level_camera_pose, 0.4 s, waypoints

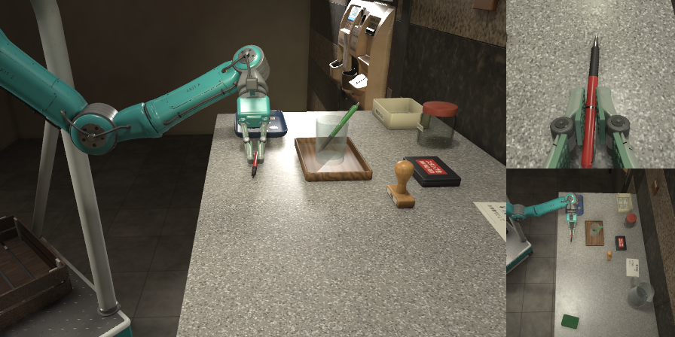R -1 341 814, 3 67 -74, -100 0 -3, 9. Camera 360, -1 41 91, 100 2 0
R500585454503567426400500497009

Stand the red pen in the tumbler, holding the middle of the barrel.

R508567454513581443407530521000
